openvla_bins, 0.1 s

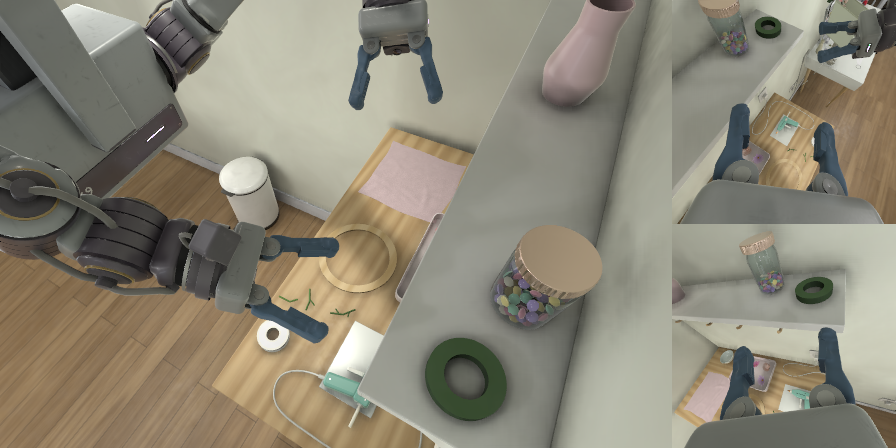R -15 60 362, 95 26 18, -12 82 -55, 72. L 67 -146 426, 2 100 5, -97 1 25, 72. Base. Camera 1787, -6 -56 -83

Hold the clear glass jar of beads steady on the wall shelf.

144 125 126 126 140 123 255 134 129 117 124 117 122 255 128 128 128
